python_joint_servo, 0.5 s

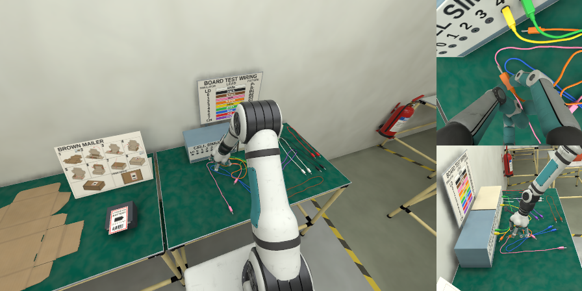R joints 10 42 102 40 16 124, 690 -59 952, 41 12 -90, -89 -14 -42, 39, tips 0 28 100, 11 -2 144, 16 22 109, -16 22 108, -11 -1 144. Torso joints 780. Base. Camera 21 159 1731, 69 -24 -68, -32 -95 0
arm.servo_j([0.168, 0.728, 1.787, 0.702, 0.288, 2.164])
arm.gripper.move(0.039)
arm.move_thumb(0.000, 0.028, 0.100)
arm.move_index(0.011, -0.002, 0.144)
arm.move_middle(0.016, 0.022, 0.109)
arm.move_ring(-0.016, 0.022, 0.108)
arm.move_little(-0.011, -0.001, 0.144)
torso.move(0.780)
base.move(0.000, 0.000, 0.000)

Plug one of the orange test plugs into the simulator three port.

arm.servo_j([0.141, 0.810, 1.705, 0.822, 0.164, 2.224])
arm.move_thumb(0.000, 0.029, 0.100)
arm.move_index(-0.001, 0.000, 0.136)
arm.move_little(0.001, -0.002, 0.136)
